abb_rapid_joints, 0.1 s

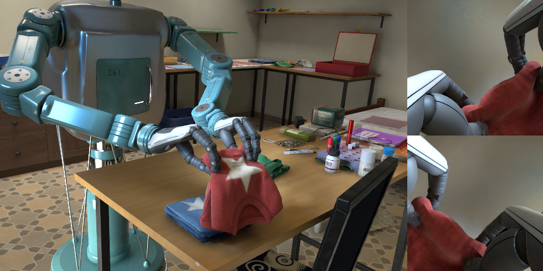R joints 68 32 -77 72 -50 -25 123, 745 -150 164, 75 27 -61, 60 12 79, 1, tips 13 40 123, 17 57 125, 4 55 124. L joints 80 -1 -99 50 -30 -44 122, 747 -53 165, 76 -23 -61, -61 8 -79, 2, tips 14 -39 123, 16 -58 125, 3 -56 124. Torso joints 257. Base. Camera 1267 -648 440, -71 64 -28, 66 75 4
T_ROB_R: MoveAbsJ [68.4,32.2,-76.9,71.6,-49.7,-24.9,122.7], vmax, fine, tool0;
T_ROB_R: g_MoveTo 1.0;
T_ROB_R: Set_thumb [13.4,40.0,123.2];
T_ROB_R: Set_index [16.6,57.1,125.0];
T_ROB_R: Set_middle [3.5,54.9,124.0];
T_ROB_L: MoveAbsJ [79.7,-0.8,-99.1,49.6,-30.4,-43.8,122.0], vmax, fine, tool0;
T_ROB_L: g_MoveTo 2.2;
T_ROB_L: Set_thumb [13.9,-39.4,123.0];
T_ROB_L: Set_index [16.4,-57.5,125.0];
T_ROB_L: Set_middle [3.4,-55.7,124.2];
Set_torso [257.0];
Set_base [0.0,0.0,0.0];

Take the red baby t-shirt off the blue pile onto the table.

T_ROB_R: MoveAbsJ [67.1,32.7,-76.4,72.6,-50.7,-25.7,122.9], vmax, fine, tool0;
T_ROB_R: g_MoveTo 0.0;
T_ROB_R: Set_thumb [18.9,67.3,110.1];
T_ROB_R: Set_index [19.9,36.9,116.1];
T_ROB_R: Set_middle [4.4,47.0,120.3];
T_ROB_L: MoveAbsJ [78.9,-0.4,-99.2,50.7,-31.1,-44.9,122.1], vmax, fine, tool0;
T_ROB_L: g_MoveTo 0.0;
T_ROB_L: Set_thumb [18.4,-65.8,110.8];
T_ROB_L: Set_index [20.0,-36.7,116.0];
T_ROB_L: Set_middle [4.3,-47.6,120.4];
Set_base [0.0,0.2,0.0];
